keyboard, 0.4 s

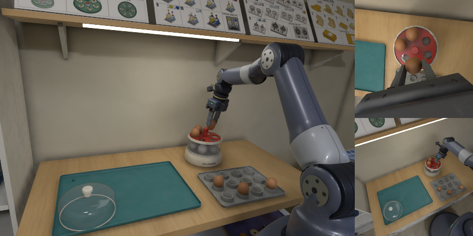R 188 322 1028, -15 98 14, 69 0 72, 42. Base. Camera 540, 2 29 96, 100 -7 0

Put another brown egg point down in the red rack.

> d3 f5 w68 q10 x6
